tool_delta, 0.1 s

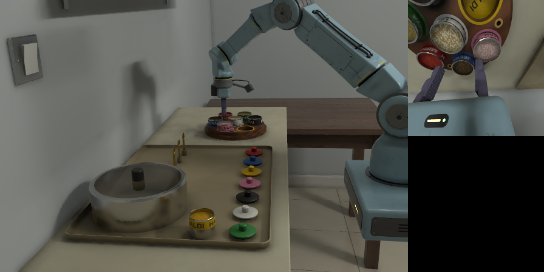R 53 369 1443, -1 100 0, -7 0 -100, 63. Base. Camera 457, -2 30 95, 100 5 0

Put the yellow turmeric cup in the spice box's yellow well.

R497555501500500500500 B500500500
